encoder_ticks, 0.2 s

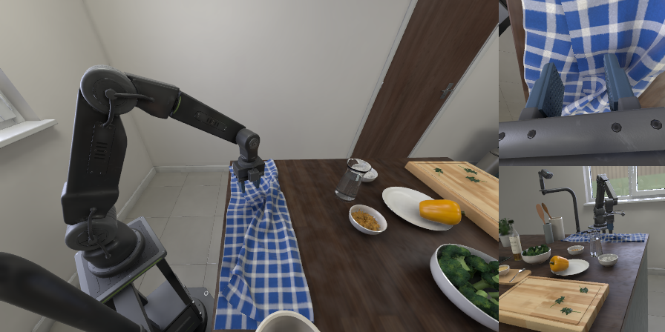R joints 11 23 103 -1 54 102, 408 -131 75, 0 -1 -100, 92 -38 0, 46. Camera 83 -440 492, 59 55 -59, 69 -73 0
2174,2308,3224,2042,2658,3204,46

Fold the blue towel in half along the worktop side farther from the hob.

2170,2312,3219,2042,2659,3205,46
